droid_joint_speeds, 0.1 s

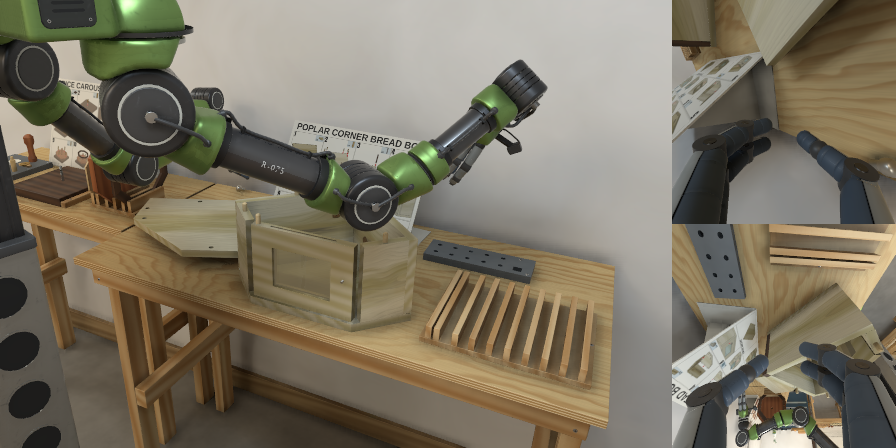R joints 27 57 69 50 -105 162, 679 -382 269, -17 44 -88, -92 -40 -3, 33, tips 0 -26 146, 12 25 146, -12 25 147. L joints 18 39 73 6 -100 -97, 712 308 92, 26 -67 -70, 2 73 -69, 27, tips 0 23 145, 12 -21 146, -12 -21 146. Torso joints 603. Base. Camera -330 -918 654, 69 59 -42, 65 -76 2

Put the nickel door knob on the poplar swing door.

[0.00, 0.00, 0.00, 0.00, 0.00, 0.00, 0.73, 0.000, 0.000, 0.000, 0.000, 0.000, 0.000, 0.000, 0.000, 0.000, -0.20, 0.15, -0.45, -1.00, 0.78, -0.61, 0.79, 0.000, 0.000, 0.000, 0.000, 0.000, 0.000, 0.000, 0.000, 0.000, 0.000, 0.000, 0.000, 0.00]
